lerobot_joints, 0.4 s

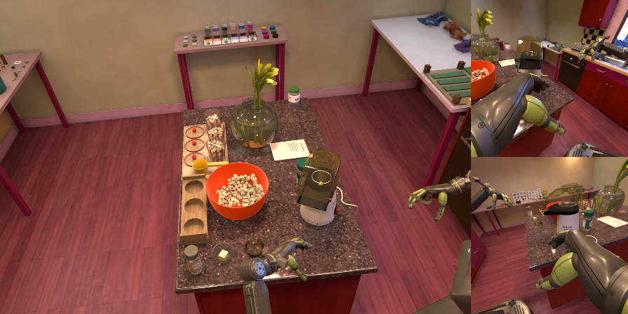R joints 64 75 -52 95 140 -69 -12, 425 -263 1134, -32 66 -68, 79 59 19, 82, tips 15 -2 124, 24 95 126, 6 95 125, -10 40 66, -21 39 59. L joints 46 70 -20 97 132 -79 0, 403 266 1178, -31 -66 -69, -78 59 -20, 92, tips 15 7 125, 21 -100 125, 4 -100 125, -12 -101 121, -28 -100 104. Torso joints 449. Base. Camera -168 674 2267, 71 -24 -66, -38 -92 -7
{"right_j1.pos": 63.7, "right_j2.pos": 74.8, "right_j3.pos": -51.9, "right_j4.pos": 95.1, "right_j5.pos": 139.9, "right_j6.pos": -69.0, "right_j7.pos": -11.9, "right_grip.pos": 85, "right_thumb_x.pos": 15.1, "right_thumb_y.pos": -1.6, "right_thumb_z.pos": 124.4, "right_index_x.pos": 24.0, "right_index_y.pos": 95.5, "right_index_z.pos": 125.7, "right_middle_x.pos": 6.1, "right_middle_y.pos": 95.2, "right_middle_z.pos": 125.4, "right_ring_x.pos": -10.2, "right_ring_y.pos": 40.2, "right_ring_z.pos": 66.1, "right_little_x.pos": -20.9, "right_little_y.pos": 39.0, "right_little_z.pos": 59.4, "left_j1.pos": 46.2, "left_j2.pos": 70.3, "left_j3.pos": -20.1, "left_j4.pos": 97.2, "left_j5.pos": 132.0, "left_j6.pos": -79.1, "left_j7.pos": -0.4, "left_grip.pos": 96, "left_thumb_x.pos": 15.0, "left_thumb_y.pos": 7.1, "left_thumb_z.pos": 124.5, "left_index_x.pos": 20.9, "left_index_y.pos": -100.2, "left_index_z.pos": 125.1, "left_middle_x.pos": 3.6, "left_middle_y.pos": -100.4, "left_middle_z.pos": 125.4, "left_ring_x.pos": -12.3, "left_ring_y.pos": -101.1, "left_ring_z.pos": 121.4, "left_little_x.pos": -28.1, "left_little_y.pos": -100.2, "left_little_z.pos": 104.4, "t1.pos": 448.9, "forward.pos": 0.0, "left.pos": 0.0, "turn_left.pos": 0.0}

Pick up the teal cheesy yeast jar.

{"right_j1.pos": 63.4, "right_j2.pos": 75.1, "right_j3.pos": -51.9, "right_j4.pos": 94.5, "right_j5.pos": 140.5, "right_j6.pos": -69.3, "right_j7.pos": -12.7, "right_grip.pos": 85, "right_thumb_x.pos": 15.2, "right_thumb_y.pos": -1.5, "right_thumb_z.pos": 124.4, "right_index_x.pos": 24.0, "right_index_y.pos": 95.7, "right_index_z.pos": 125.6, "right_middle_x.pos": 6.1, "right_middle_y.pos": 95.4, "right_middle_z.pos": 125.4, "right_ring_x.pos": -10.4, "right_ring_y.pos": 40.4, "right_ring_z.pos": 65.7, "right_little_x.pos": -21.2, "right_little_y.pos": 39.0, "right_little_z.pos": 59.6, "left_j1.pos": 46.8, "left_j2.pos": 70.0, "left_j3.pos": -20.4, "left_j4.pos": 97.7, "left_j5.pos": 131.4, "left_j6.pos": -78.9, "left_j7.pos": 0.5, "left_grip.pos": 96, "left_thumb_x.pos": 15.2, "left_thumb_y.pos": 7.2, "left_thumb_z.pos": 124.7, "left_index_x.pos": 20.9, "left_index_y.pos": -100.3, "left_index_z.pos": 125.5, "left_middle_x.pos": 3.7, "left_middle_y.pos": -100.6, "left_middle_z.pos": 125.4, "left_ring_x.pos": -12.6, "left_ring_y.pos": -100.9, "left_ring_z.pos": 121.5, "left_little_x.pos": -28.2, "left_little_y.pos": -100.1, "left_little_z.pos": 104.5, "t1.pos": 448.9, "forward.pos": 2.5, "left.pos": -18.3, "turn_left.pos": 1.6}
